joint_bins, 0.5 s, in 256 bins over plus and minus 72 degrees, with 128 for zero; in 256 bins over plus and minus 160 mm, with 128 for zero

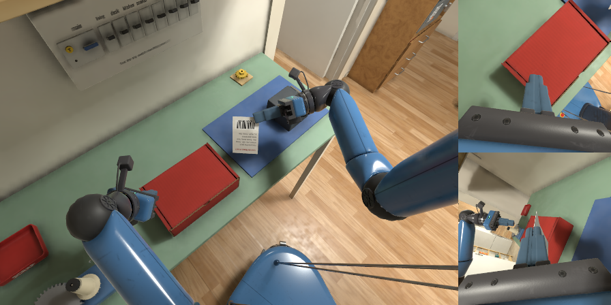R joints 47 -2 92 78 -97 134, 453 -300 194, 63 75 -21, 43 -57 -70, 0. L joints -9 11 96 26 -91 125, 537 48 160, 18 -47 -87, -93 -37 0, 0. Torso joints 831. Base. Camera 250 114 770, 30 -41 -86, -80 -60 1

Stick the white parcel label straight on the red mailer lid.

96 134 123 126 126 120 0 128 128 128 128 128 128 0 128 128 128 128
